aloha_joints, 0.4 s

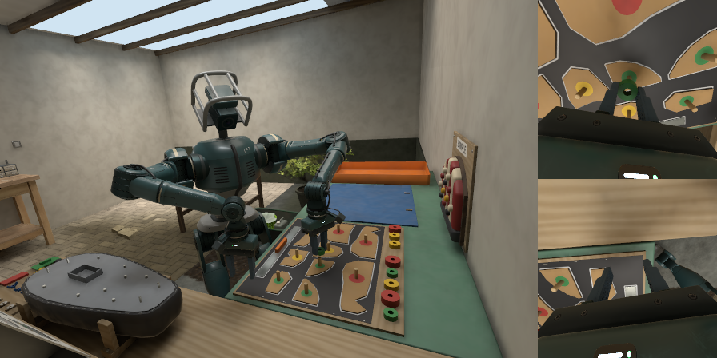R joints 101 33 -116 100 -83 70 -72, 459 -144 86, -1 -1 -100, -71 -71 1, 54. L joints 100 30 -116 95 97 -69 67, 476 135 76, 0 1 -100, 10 -100 -1, 31. Torso joints 397. Base. Camera 1158 -375 559, -86 44 -25, 47 88 -10
[1.748, 0.528, -2.030, 1.655, 1.701, -1.199, 1.166, 0.28, 1.768, 0.583, -2.017, 1.738, -1.450, 1.224, -1.262, 0.49, 0.397, 0.000, 0.000, 0.000]

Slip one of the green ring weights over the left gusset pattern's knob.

[1.737, 0.523, -2.030, 1.653, 1.694, -1.189, 1.177, 0.19, 1.768, 0.584, -2.016, 1.739, -1.450, 1.224, -1.262, 0.49, 0.397, 0.000, 0.000, 0.000]
